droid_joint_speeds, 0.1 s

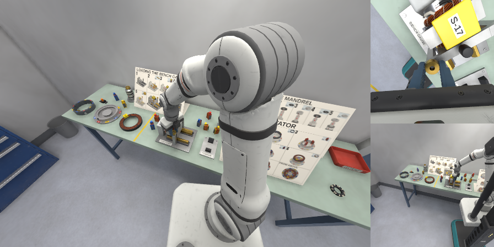R joints -36 15 121 0 43 170, 404 252 136, 1 0 -100, 73 -68 1, 26. Torso joints 506. Base. Head 4 49. Camera 1 156 684, 65 5 -76, 8 -100 0

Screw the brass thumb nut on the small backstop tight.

[0.00, 0.01, -0.01, 0.00, 0.01, -0.01, 0.67, 0.000, 0.000, 0.000, 0.00, 0.00, 0.00]
